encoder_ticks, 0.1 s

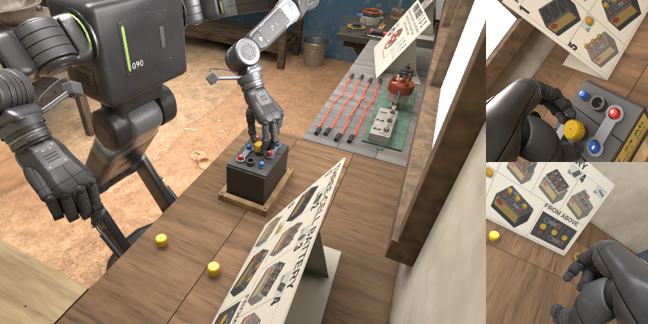R joints 128 106 -115 135 -108 73 -148, 324 -393 237, 0 0 -100, 100 0 0, 20, tips 15 22 124, 15 72 126, 6 44 74, -10 41 66, -21 39 59. L joints 104 35 -116 131 46 -65 93, 377 66 154, -1 0 -100, -95 31 1, 31, tips 15 -24 124, 24 -70 126, 7 -70 126, -10 -40 66, -22 -39 60. Torso joints 344. Base. Camera 780 -587 671, -46 65 -61, 81 58 2
3506,3256,743,3586,820,2881,363,20,15,22,124,15,72,126,6,44,74,-10,41,66,-21,39,59,3229,2444,724,3540,2573,1307,3101,31,15,-24,124,24,-70,126,7,-70,126,-10,-40,66,-22,-39,60,344,0,0,2048

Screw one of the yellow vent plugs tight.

3505,3257,742,3586,820,2880,363,20,15,22,124,15,71,126,6,44,74,-10,41,66,-21,39,59,3189,2330,776,3508,2645,1050,3409,31,15,-24,124,24,-69,126,7,-69,126,-10,-40,66,-21,-39,60,344,0,0,2048
